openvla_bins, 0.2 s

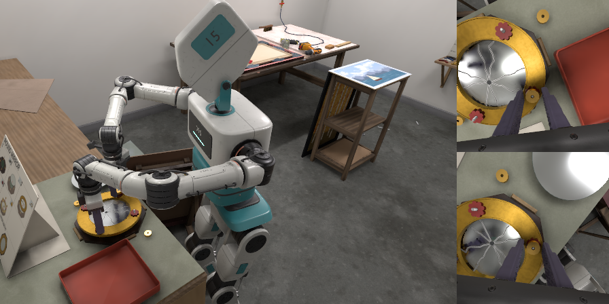R -437 152 1298, -8 82 56, 40 -49 77, 37. L -450 257 1143, -7 82 56, 43 53 -73, 37. Base. Camera 969, 7 -82 -56

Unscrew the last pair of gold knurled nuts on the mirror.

128 128 128 120 195 174 1 128 128 128 122 195 174 0 128 128 128
